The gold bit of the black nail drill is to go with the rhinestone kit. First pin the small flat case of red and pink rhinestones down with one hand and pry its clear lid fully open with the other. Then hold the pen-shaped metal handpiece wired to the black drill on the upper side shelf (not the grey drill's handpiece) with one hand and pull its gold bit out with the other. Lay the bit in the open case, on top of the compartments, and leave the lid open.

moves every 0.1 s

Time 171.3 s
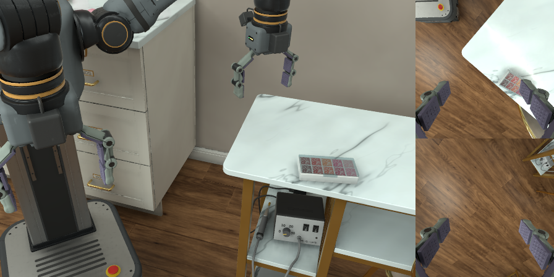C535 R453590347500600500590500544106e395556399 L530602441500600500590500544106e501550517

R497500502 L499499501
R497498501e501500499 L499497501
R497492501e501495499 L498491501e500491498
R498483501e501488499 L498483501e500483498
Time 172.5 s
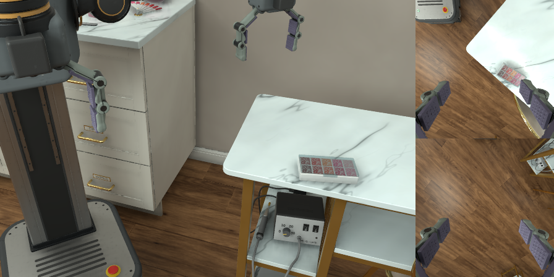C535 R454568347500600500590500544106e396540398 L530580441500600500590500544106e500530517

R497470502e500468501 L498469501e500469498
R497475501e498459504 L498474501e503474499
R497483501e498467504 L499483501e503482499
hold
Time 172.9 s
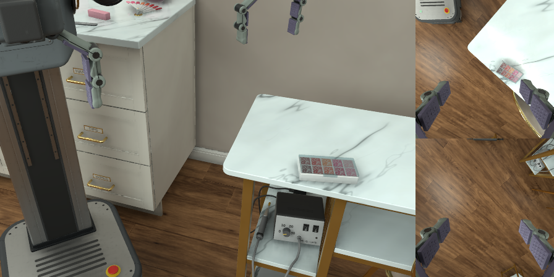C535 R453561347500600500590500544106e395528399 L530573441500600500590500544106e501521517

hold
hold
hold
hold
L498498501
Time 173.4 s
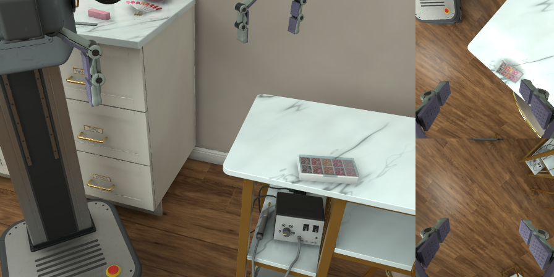C535 R453560347500600500590500544106e395526399 L530573441500600500590500544106e501521517

hold
L500500501500499499500
L504505502500498498500
L509513503501496496500
L516522503501494494500
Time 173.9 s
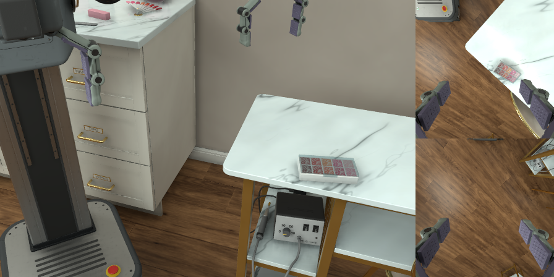C535 R453560347500600500590500544106e395527399 L532575441503600500589498546106e502522518

L523531504501492492500
L528539503501489489500
L532546503500487487500
L533552501499485485500
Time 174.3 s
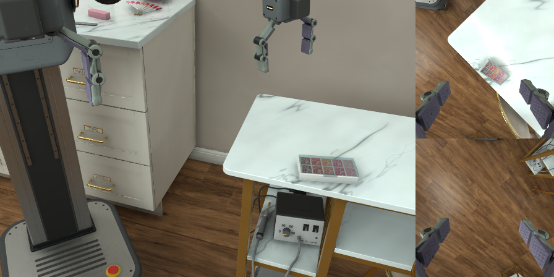C535 R454560347500600500590500544106e395527399 L542588442513599502582488556106e507533518

L534557499497483483500
L532559496495481481500
L530559493493480479500e507565498
L526558491490480478500e501568498
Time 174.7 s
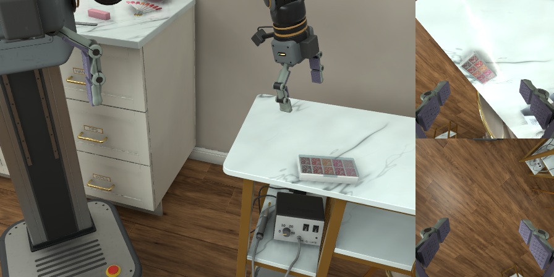C535 R454560347500600500590500544106e395527399 L552605440529596501568478571106e511553518

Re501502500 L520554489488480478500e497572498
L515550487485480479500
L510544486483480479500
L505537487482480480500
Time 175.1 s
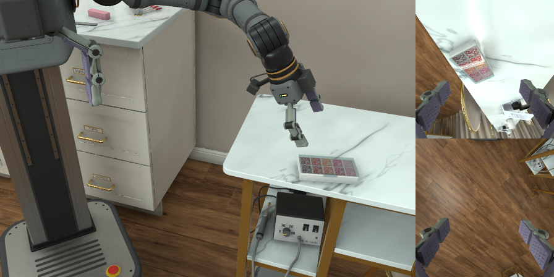C535 R454560347500600500590500544106e395527399 L558623436552585496542478588106e510574517

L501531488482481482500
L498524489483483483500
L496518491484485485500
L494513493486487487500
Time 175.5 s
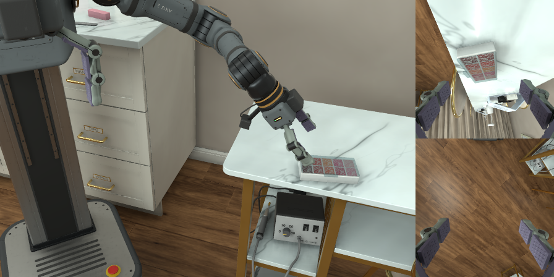C535 R454560347500600500590500544106e395527399 L558632432567574493521491597106e503593516

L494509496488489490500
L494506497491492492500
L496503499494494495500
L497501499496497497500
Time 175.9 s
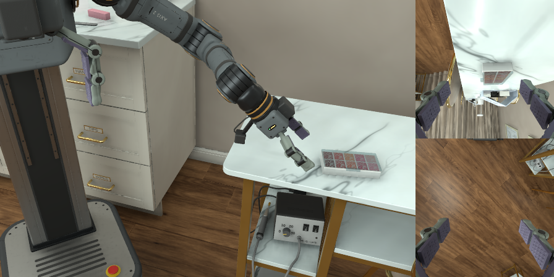C535 R453560347500600500590500544106e395527399 L557634431573568492512499599106e497602515

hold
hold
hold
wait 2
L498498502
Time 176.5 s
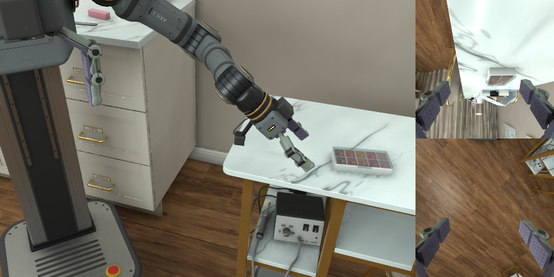C535 R454560347500600500590500544106e395527399 L557634431574567492511500599106e496603515

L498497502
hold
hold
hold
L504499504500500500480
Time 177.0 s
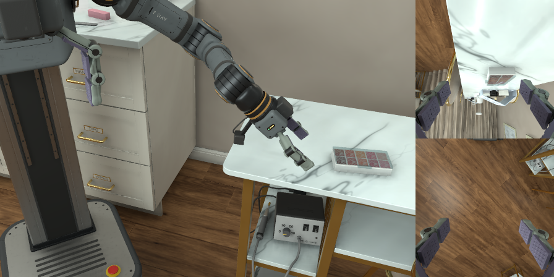C535 R453560347500600500590500544106e395527399 L556634431574567492511500599106e497602515

L511500508500501500500
L524503516
L534506522500502500500
L540509523500503500500
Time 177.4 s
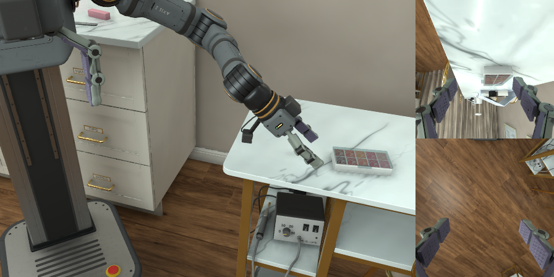C535 R453560347500600500590500544106e395527399 L563635434574567491512500599085e501593519

L541510520
L536512514
L529514508
L521514503
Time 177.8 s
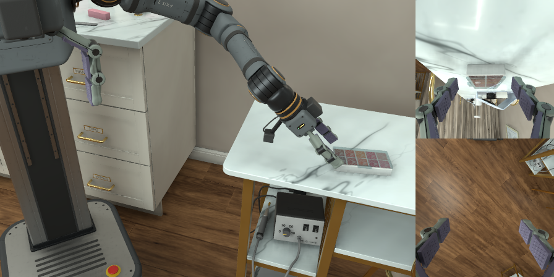C535 R454560347500600500590500544106e395527399 L575639439573567489514500599086e503588520

L514512500
L507508499
L503504500
hold
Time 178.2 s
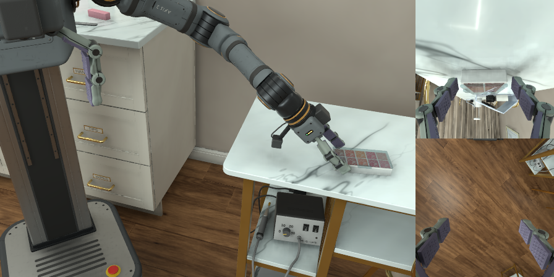C535 R454560347500600500590500544106e395527399 L579643439573567489514500599086e501594518

hold
hold
L498499501500500499473
hold
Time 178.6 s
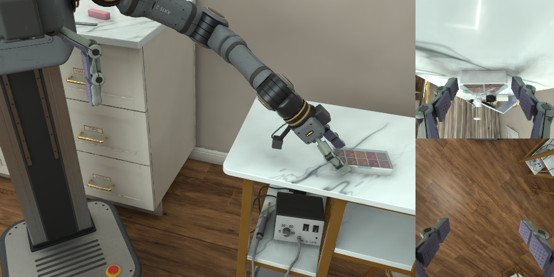C535 R454560347500600500590500544106e395527399 L580643439574567489515500599085e501594517

hold
L499498500
hold
hold
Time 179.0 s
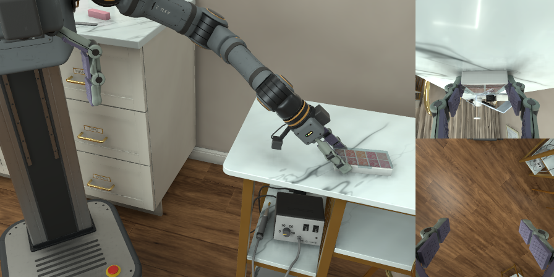C535 R453560347500600500590500544106e395527399 L579643439574567489515500599064e501595517

L499498501
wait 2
L493498501
L486497500500498500500
L472497499500496500500
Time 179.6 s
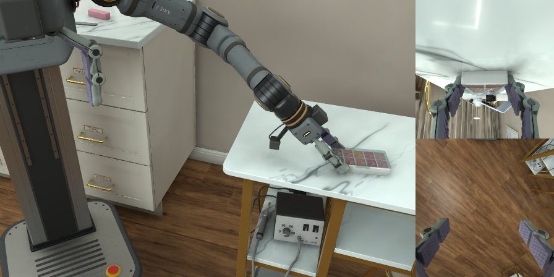C535 R454560347500600500590500544106e395527399 L578643439574567489514500599064e501594518

L459497498500495500500
L448498499500494500500
L441498500500494500500
L438498502
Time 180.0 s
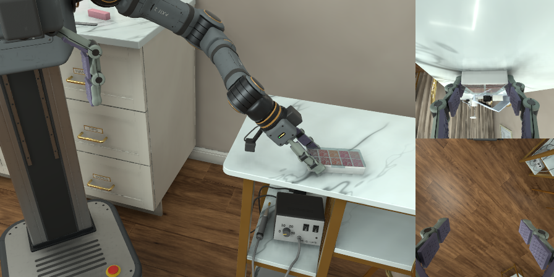C535 R453560347500600500590500544106e395527399 L564643438574567494509500600064e498597520

L437498504500496500500
L437498506501498500500
L437498507
L437498509500502500500
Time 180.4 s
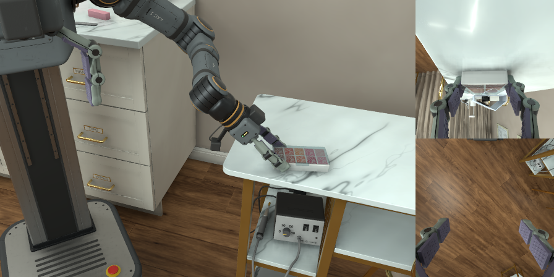C535 R453560347500600500590500544106e395527399 L544643440574567496506500600064e492602523

L438498511500503500500
L440498513500505500500
L443499514500506500500
L448498514500507500500
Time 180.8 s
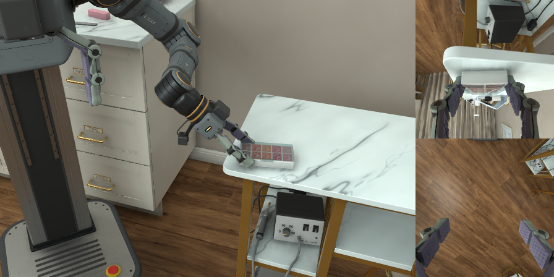C535 R453560347500600500590500544106e395527399 L523643444574567491512500599064e482607530

L454498513500507500500
L463498511500506500500
L472499509500505500500
L483499506
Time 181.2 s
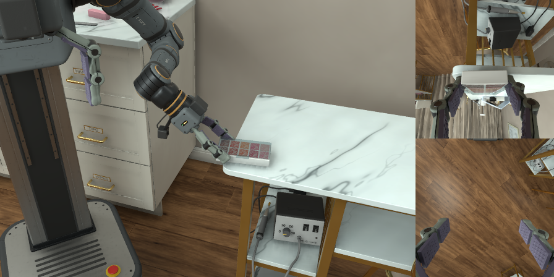C535 R453560347500600500590500544106e395527399 L511643448573567486519500598064e471610537

L491499503500502499516
L495499502500501498500
L496499501499500495500
L494499501498500492500
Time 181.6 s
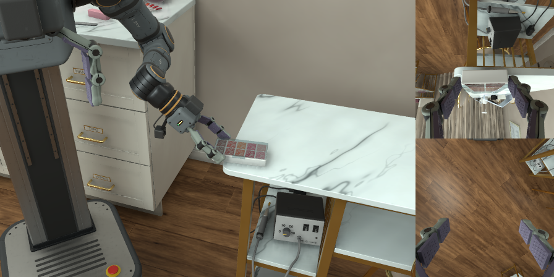C535 R454561347500600500590500544106e395527399 L510643448575565485520500598080e464612538

L493500502498500490500
L492500503498500487500
L493501503498500484500
L494504503497500482500
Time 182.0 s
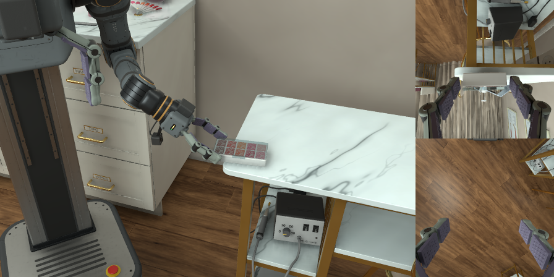C535 R453560347500600500590500544106e395527399 L508643449583553484519500598080e437618535

L494506502497500480500
L495508502497500481500
L495508500497501484472
L496506500498501488500
